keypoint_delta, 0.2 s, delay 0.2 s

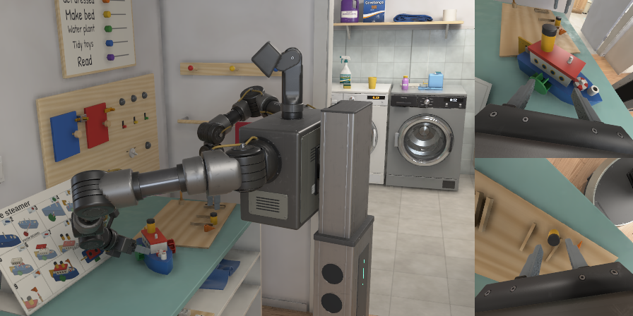R -108 703 1923, 0 100 0, 53 0 -85, 45. L -342 723 1578, 51 53 67, 80 0 -60, 72. Base. Camera 792, -1 26 97, 100 2 0

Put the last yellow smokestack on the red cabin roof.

R499545499500499501500499501 L500500500 B500500500
